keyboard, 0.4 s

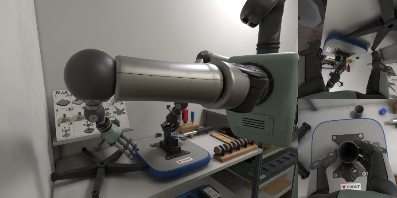R 117 368 996, -25 82 52, 89 -2 46, 42, tips 0 -29 144, 23 25 146, 0 31 147, -23 25 146. L -132 345 691, 33 84 44, -80 0 60, 126, tips 0 76 145, 23 -74 147, 0 -74 147, -23 -74 147. Base. Camera 568, 0 17 99, 100 2 0

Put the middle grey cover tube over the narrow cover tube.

R> a1 f32 w1 x15
